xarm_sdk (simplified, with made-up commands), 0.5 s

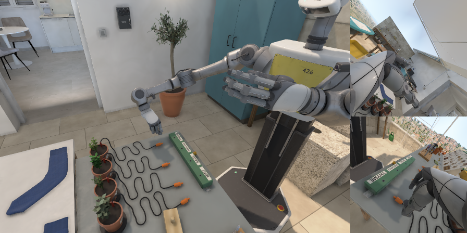R 542 -440 102, -10 2 -99, 2 100 2, 21, tips 15 25 122, 17 77 123, 6 47 80, -11 43 72. L 572 25 613, 13 -98 12, -98 -15 -15, 104, tips 9 10 133, 25 -112 135, 7 -113 135, -11 -113 131. Base. Camera 960 249 777, -51 -64 -58, -79 61 2
right.set_servo_cartesian([542.3, -439.7, 102.1, 179.1, -5.8, 178.7])
right.set_gripper_position(174)
right.move_thumb(15.4, 24.6, 122.2)
right.move_index(17.2, 77.3, 123.3)
right.move_middle(6.4, 46.6, 80.2)
right.move_ring(-10.8, 43.2, 71.6)
left.set_servo_cartesian([571.9, 25.2, 613.3, -52.5, -79.0, 150.6])
left.set_gripper_position(850)
left.move_thumb(8.8, 9.9, 133.1)
left.move_index(24.9, -112.5, 134.8)
left.move_middle(6.5, -112.5, 135.3)
left.move_ring(-11.4, -113.2, 131.3)
base.move(0.0, 0.0, 0.0)

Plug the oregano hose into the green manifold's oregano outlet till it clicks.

right.set_servo_cartesian([556.2, -432.5, 63.0, 179.9, -18.2, 170.1])
right.set_gripper_position(173)
right.move_thumb(15.5, 25.1, 122.5)
right.move_index(17.1, 77.3, 123.4)
right.move_middle(6.8, 46.7, 80.4)
right.move_ring(-10.8, 43.6, 71.6)
left.set_servo_cartesian([571.3, 25.7, 613.6, -52.4, -78.8, 150.4])
base.move(0.2, 0.1, 0.0)
